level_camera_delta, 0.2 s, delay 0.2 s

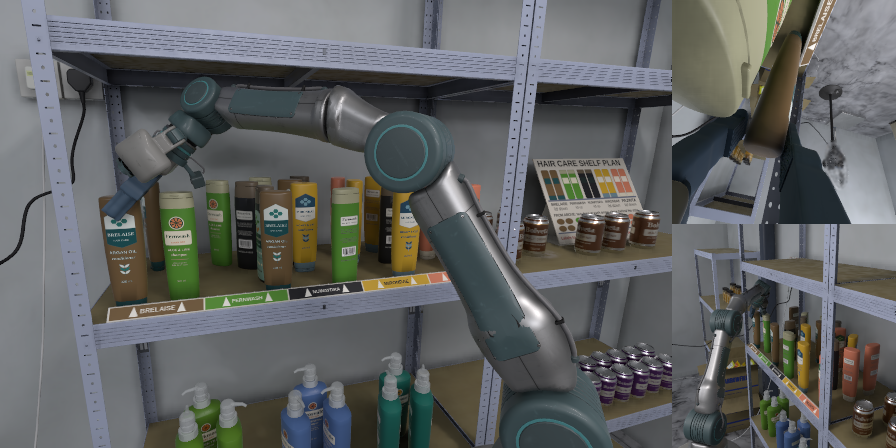R -388 123 642, -66 73 -20, 28 -1 -96, 45. Base. Camera 1333, 0 22 98, 100 -1 0

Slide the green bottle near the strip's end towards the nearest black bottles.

R530464509497500514500 B500500500
